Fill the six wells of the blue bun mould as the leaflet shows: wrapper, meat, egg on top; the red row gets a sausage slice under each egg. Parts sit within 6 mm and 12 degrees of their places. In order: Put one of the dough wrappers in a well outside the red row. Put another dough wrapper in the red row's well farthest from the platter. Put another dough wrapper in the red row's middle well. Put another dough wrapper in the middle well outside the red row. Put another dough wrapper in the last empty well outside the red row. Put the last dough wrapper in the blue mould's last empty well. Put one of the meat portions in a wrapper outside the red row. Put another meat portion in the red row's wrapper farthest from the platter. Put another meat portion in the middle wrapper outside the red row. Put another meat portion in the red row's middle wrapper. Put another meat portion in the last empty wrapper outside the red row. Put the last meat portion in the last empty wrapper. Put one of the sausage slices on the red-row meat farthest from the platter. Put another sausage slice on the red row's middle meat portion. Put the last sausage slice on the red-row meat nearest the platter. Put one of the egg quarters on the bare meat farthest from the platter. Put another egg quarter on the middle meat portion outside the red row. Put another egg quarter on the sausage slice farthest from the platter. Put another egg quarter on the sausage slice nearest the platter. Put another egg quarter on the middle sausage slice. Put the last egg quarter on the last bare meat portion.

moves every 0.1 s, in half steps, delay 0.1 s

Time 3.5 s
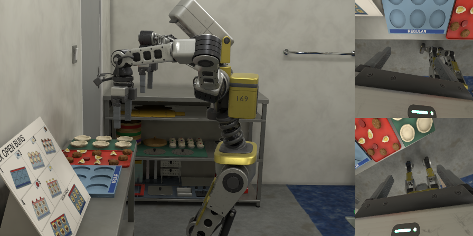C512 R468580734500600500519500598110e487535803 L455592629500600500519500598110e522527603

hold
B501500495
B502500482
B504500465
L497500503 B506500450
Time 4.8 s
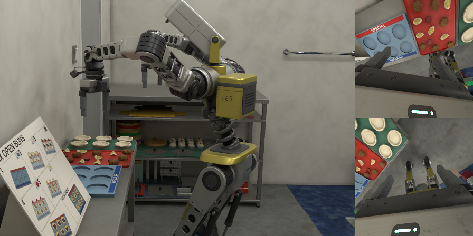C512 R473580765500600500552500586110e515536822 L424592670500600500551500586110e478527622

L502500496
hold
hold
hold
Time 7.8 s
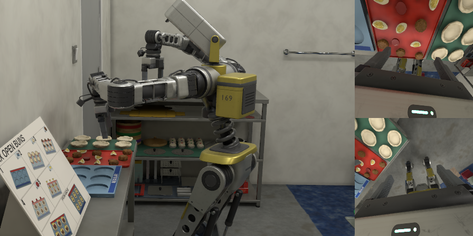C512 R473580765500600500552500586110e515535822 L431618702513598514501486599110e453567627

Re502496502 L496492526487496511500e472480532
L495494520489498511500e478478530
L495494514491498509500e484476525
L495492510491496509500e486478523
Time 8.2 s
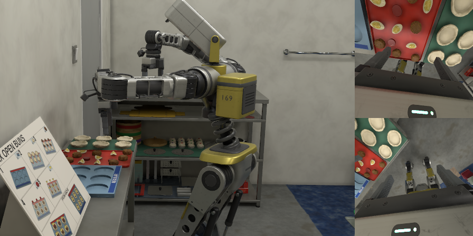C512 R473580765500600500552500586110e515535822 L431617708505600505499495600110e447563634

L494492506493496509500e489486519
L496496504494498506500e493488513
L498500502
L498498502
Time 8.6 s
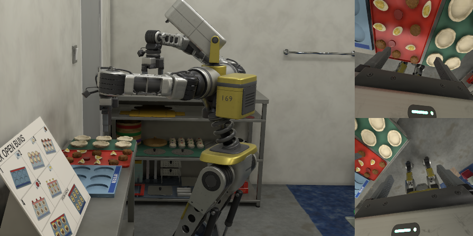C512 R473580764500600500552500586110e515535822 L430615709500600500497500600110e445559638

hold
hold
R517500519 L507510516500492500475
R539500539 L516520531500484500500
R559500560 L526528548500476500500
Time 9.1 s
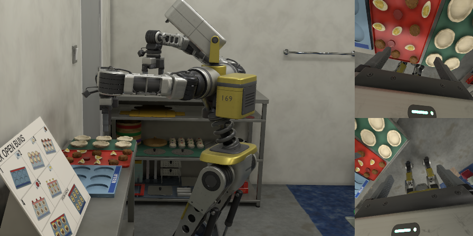C512 R474580766500600500552500586110e516535824 L430616710500600500494500600097e444559640

R570500573 L530534558500468500500
R576500577 L531536562500466500500
R578500579 L531536562500466500500
R578500579e602522549 L531538562500466500500e479504566
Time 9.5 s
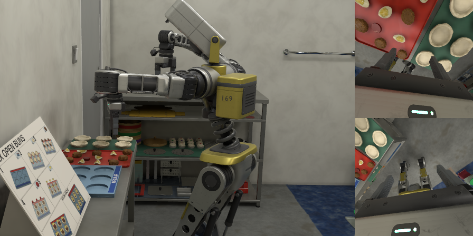C512 R488580781499600500552501586110e532539837 L436623722500600500473500596085e438560651

R576500579e609524540 L528536560502466500500
R576500579e610530530 L523526546502474500500
R572500573 L516518529500484500500
R545500545 L507508514500492500500
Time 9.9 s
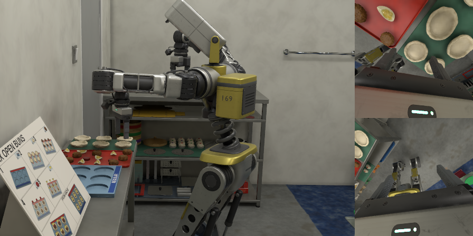C512 R505580798499600500552501586110e556545846 L442631735500600500451500587085e434561664

R515500515 L502502504
L498500500
hold
R502500502 L500504500
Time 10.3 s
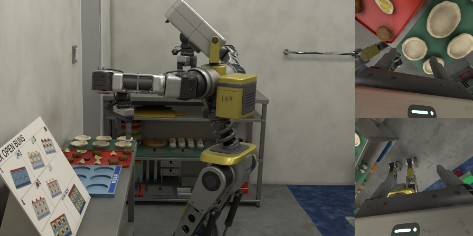C512 R511580804500600500551500586110e564548847 L443632736500600500448500585085e433562667

R513500513 L498524500
R526500526 L494544500500500502500
R541500541 L496544502
R548500551 L500532500
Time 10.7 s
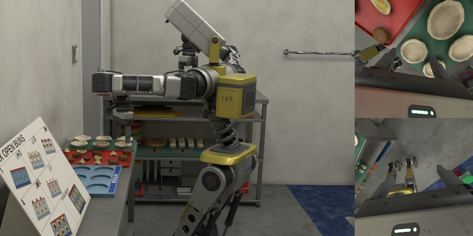C512 R514580807500600500552500586110e568550847 L442637737500600500448500585085e433564667

R541500541 L502518500
R526498526 L500508500
R513500513
hold
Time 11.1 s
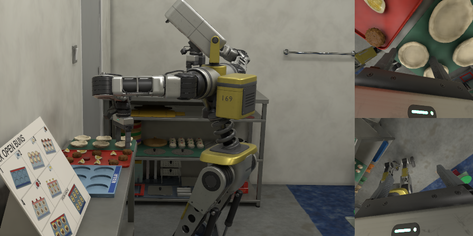C512 R522580815500600500552500586110e580555846 L442641737499600500448500585085e433567668

hold
L500500500500500500479
R498498500500502500500
hold
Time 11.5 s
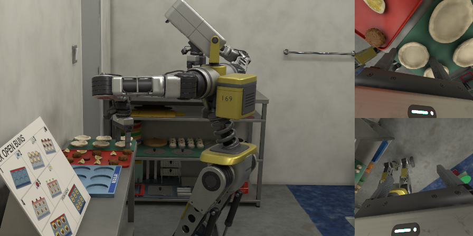C512 R523580816500600500552500586110e581555846 L442642737499600500448500585082e433567668

R500500500
hold
hold
hold
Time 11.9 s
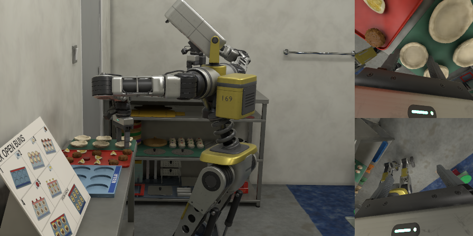C512 R523580816500600500552500585110e581555846 L442642737499600500448500585067e433567668

hold
hold
L500498500
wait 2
L500496500
L500476498
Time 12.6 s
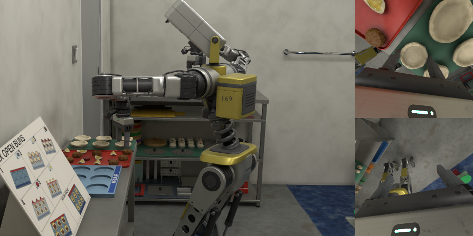C512 R523580816500600500552500585110e581555846 L442641737500600500448500585065e433567668

L499456488
L496460452e512478443
L496476412e525486404
L494492392e538496391
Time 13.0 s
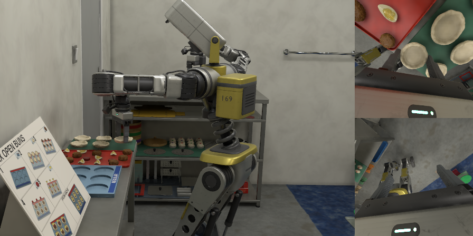C512 R523580816500600500552500585110e581555846 L442634729499600500448499585065e434563662

L494500388e550504390
L494502390e562506389
L494502390e572510394
L494502390
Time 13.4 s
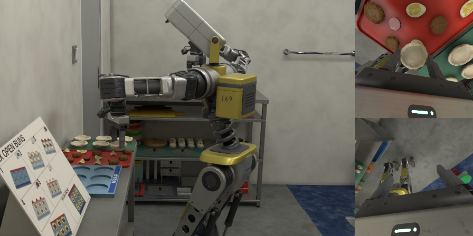C512 R523580816500600500552500585110e581555846 L441634705499600501448499585065e445564637

L496504388
L494502388
L494502390
L494502390
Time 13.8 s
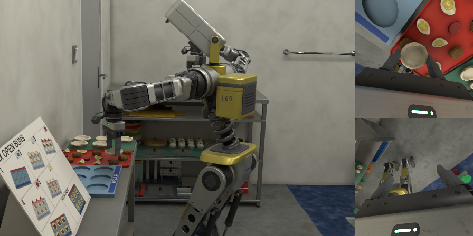C512 R523580816500600500552500585110e581555846 L439634680499600501448499585065e466567617

L494502390e601518458
L494502390
L494502390
L494502388
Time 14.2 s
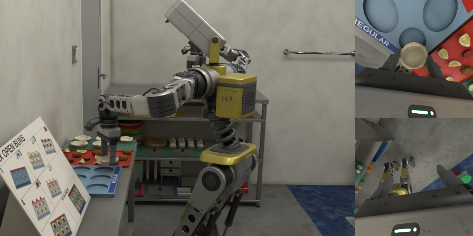C512 R523580816500600500552500585110e581555846 L438635656499600500448499585065e488570607

L494502390e564504491
L494502390e550506496
L492502390e536506499
L494502390e528504500
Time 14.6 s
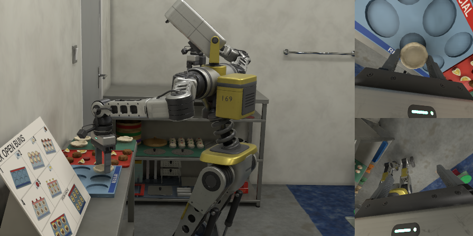C512 R523580816500600500552500585110e581555846 L437635631500600500448499585065e503571605

L494504394e520504501
L496502418
L496500446
L498500474
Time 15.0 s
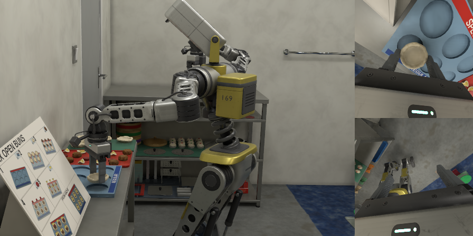C512 R523580816500600500552500585110e581555846 L436636611500600501448499585065e507572605

hold
hold
hold
L500514502500500498500
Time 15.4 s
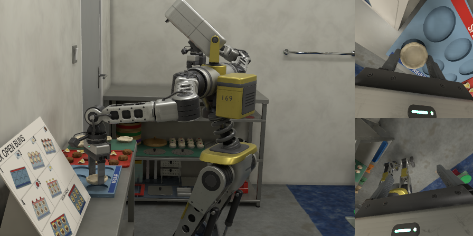C512 R523580816500600500552500585110e581555846 L436636609499600500448500585065e507572605

L500528502
L500528500
L500518500
L500510500
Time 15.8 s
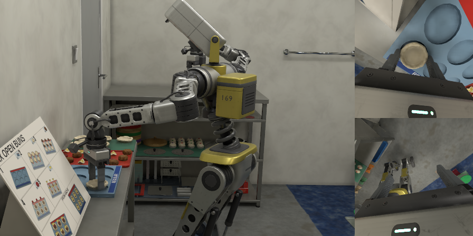C512 R523580816500600500552500585110e581555846 L436641609500600500448500585065e506572605

L500506500500498500515
hold
hold
hold
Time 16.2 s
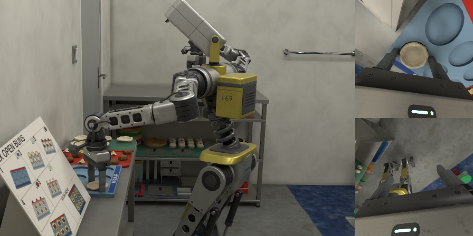C512 R523580816500600500552500585110e581555846 L436642609500600500447500585080e506572605

L500496500
L500476502
L497458510
L485460545498496502500e490502501
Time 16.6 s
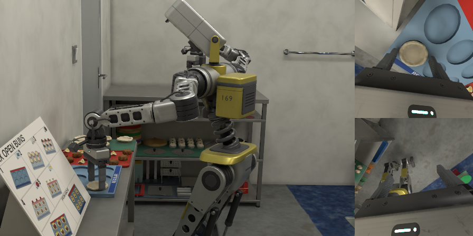C512 R523580816500600500552500585110e581555846 L436638610500600500447500585080e506571605

L474476580498492504505
L467488597498490504500
L467496599498490502500
L467498599498490502500
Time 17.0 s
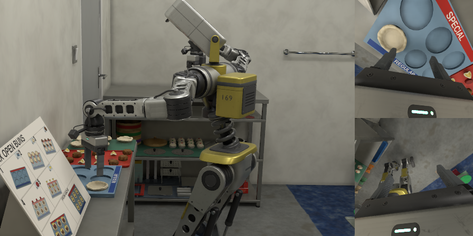C512 R523580816500600500552500585110e581555846 L430633627498600498442500581085e501571605

L467498599498490502500e427496513
L467498599498490504500e423500520
L467498599498490504500
L467498601498490504500
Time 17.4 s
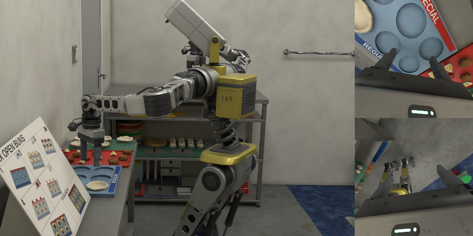C512 R523580816500600500552500585110e581555846 L423633649496600496436500577085e485570608

L467498599498490502500
L467498599498490502500
L467498599498490504500
L467498599498490504500
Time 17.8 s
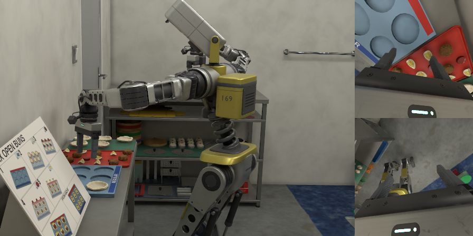C512 R523580816500600500552500585110e581555846 L415633671494600493430501572085e465567617

L467496599498490502500
L467496599498490502500
L467498599498490504500e436486585
L467498599498492504500e441486593
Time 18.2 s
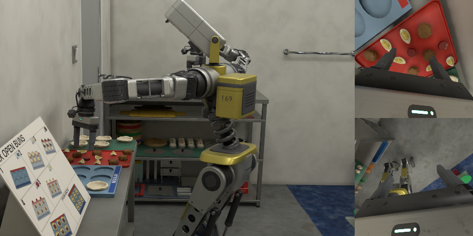C512 R523580816500600500552500585110e581555846 L408632693493599491425501566085e448565633

L467496597496492504500e449492596
L467498599498490502500e457494599
L467498599498490502500e465502601
L467498599498490504500e474502604
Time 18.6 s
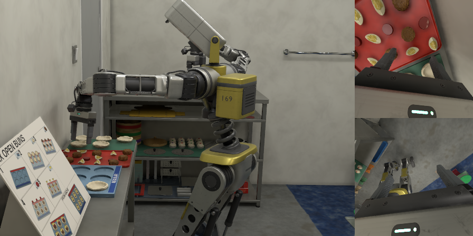C512 R523580816500600500552500585110e581555846 L401632715492599488420501560085e436562655

L471500592498492504500
L475498572498494504500
L483498547498496502500
L492498523
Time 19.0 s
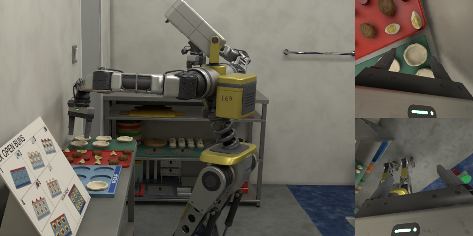C512 R523580816500600500552500585110e581555846 L395631733491599485417500555085e432563676

hold
hold
hold
hold
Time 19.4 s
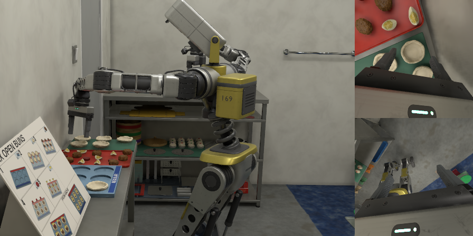C512 R523580816500600500552500585110e581555846 L394631734491598485416500555085e432564680

L500524500
L500546500
L502548500
L500534500
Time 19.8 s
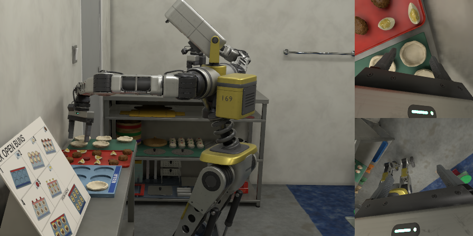C512 R523580816500600500552500585110e581555846 L394637735491598485416500555085e432566680

L500520500
L500508500
hold
hold
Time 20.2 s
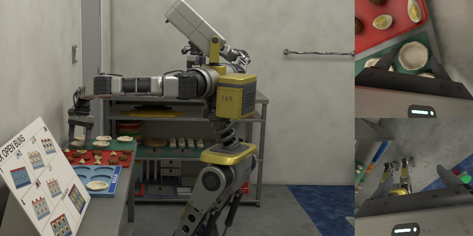C512 R523580816500600500552500585110e581555846 L394641735490598485416500555085e432569681

L500500500500498500479
hold
L500500500500500500500
hold
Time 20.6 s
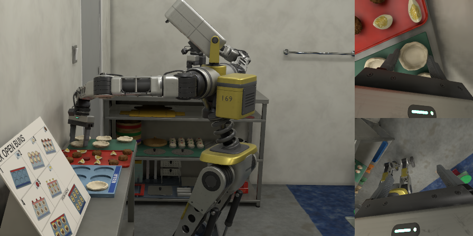C512 R523580816500600500552500585110e581555846 L394641735491598485416500554069e432569681

hold
hold
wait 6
L500494500
L500474498
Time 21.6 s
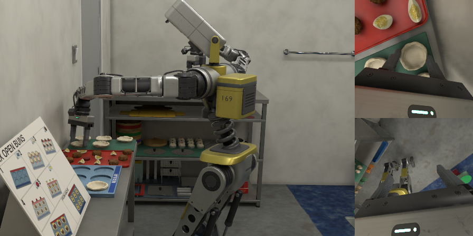C512 R523580816500600500552500585110e581555846 L394641735490598485416500555065e432569681

L501454488
L508460451e502472446
L514476413e508478411
L516490393e516488395
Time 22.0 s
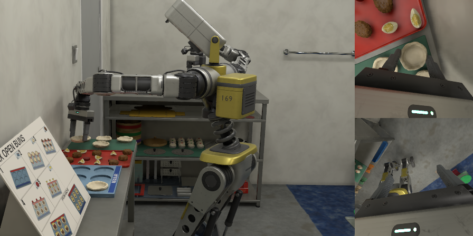C512 R523580816500600500552500585110e581555846 L395634730490598485416500555065e432565675

L518498390e524494396
L518502390e533496399
L518502390
L516500391
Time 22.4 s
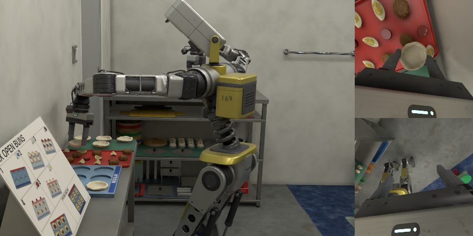C512 R523580816500600500552500585110e581555846 L399633706490598486416499555065e437563652

L516500391
L518502390
L518502390
L516500391
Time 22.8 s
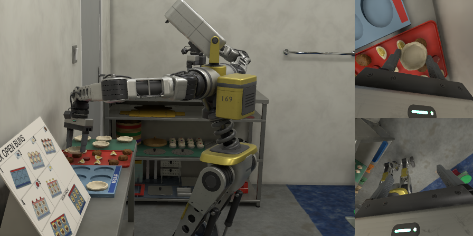C512 R523580816500600500552500585110e581555846 L403633682490598486416500555065e449564632

L516500391
L516502391
L518502392
L518500392
